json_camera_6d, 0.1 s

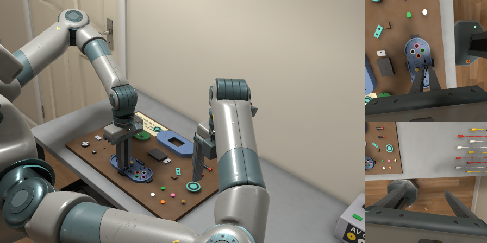R 76 167 991, -7 84 54, 58 47 -66, 128. L -200 144 1444, -7 84 54, -69 35 -64, 15. Base. Camera 945, 6 -84 -54
{"right": {"position": [0.076, 0.167, 0.991], "rotation": [0.809, -0.268, 0.523, 0.584, 0.469, -0.662], "gripper": 0.128}, "left": {"position": [-0.200, 0.144, 1.444], "rotation": [0.723, 0.413, -0.554, -0.688, 0.350, -0.636], "gripper": 0.015}, "base": [0.000, 0.000, 0.000]}

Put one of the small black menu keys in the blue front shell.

{"right": {"position": [0.076, 0.167, 0.991], "rotation": [0.809, -0.269, 0.523, 0.584, 0.468, -0.663], "gripper": 0.128}, "left": {"position": [-0.199, 0.134, 1.437], "rotation": [0.723, 0.413, -0.554, -0.688, 0.350, -0.636], "gripper": 0.015}, "base": [0.000, 0.000, 0.000]}
